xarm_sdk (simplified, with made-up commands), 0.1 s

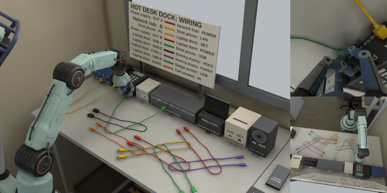R 612 92 25, 9 1 -100, 99 12 9, 31, tips 0 28 102, 19 10 146, -19 10 147. Base. Camera -504 -1129 1179, 59 56 -58, 65 -75 -7
arm.set_servo_cartesian([611.6, 91.8, 24.8, 174.7, 0.0, 97.1])
arm.set_gripper_position(188)
arm.move_thumb(0.0, 28.5, 102.2)
arm.move_index(18.7, 10.2, 146.2)
arm.move_middle(-18.7, 10.1, 146.8)
base.move(0.0, 0.0, 0.0)

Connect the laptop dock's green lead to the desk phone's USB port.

arm.set_servo_cartesian([611.4, 92.3, 18.7, 174.7, 0.0, 97.1])
arm.set_gripper_position(189)
arm.move_thumb(0.0, 28.4, 101.7)
arm.move_index(18.6, 10.2, 146.2)
arm.move_middle(-18.5, 10.2, 146.8)
